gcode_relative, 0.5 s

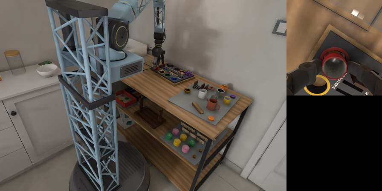R 714 266 845, 2 1 -100, 91 41 2, 39, tips 0 -32 176, 30 95 176, 0 30 177, -30 95 176. Base. Camera -413 -721 1499, 59 59 -55, 73 -68 5

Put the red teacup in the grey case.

G91 G1 X0.7 Y0.1 Z-6.6 A0.0 B0.0 C0.0 S24.2
